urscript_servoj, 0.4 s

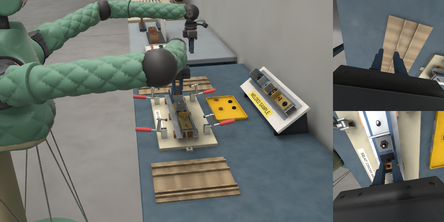R joints 100 19 -101 101 -83 80 -10, 720 97 111, 0 0 -100, 100 0 0, 18. L joints 108 59 -109 81 99 -87 20, 864 548 171, 0 -1 -100, 0 -100 1, 26. Torso joints 623. Base. Camera 519 -1413 748, 9 90 -43, 99 -11 -4
servoj([1.7425, 0.3380, -1.7667, 1.7638, -1.4478, 1.3993, -0.1668]) # right
rq_move(214) # right
servoj([1.8774, 1.0252, -1.9008, 1.4140, 1.7346, -1.5184, 0.3564]) # left
rq_move(194) # left
set_torso([0.623])
set_base([0.000, 0.000, 0.0000])

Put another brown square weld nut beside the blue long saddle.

servoj([1.7351, 0.3357, -1.7714, 1.7645, -1.4559, 1.3929, -0.1637]) # right
rq_move(255) # right
servoj([1.8769, 1.0244, -1.9008, 1.4128, 1.7349, -1.5183, 0.3559]) # left
set_base([0.000, 0.000, -0.0002])
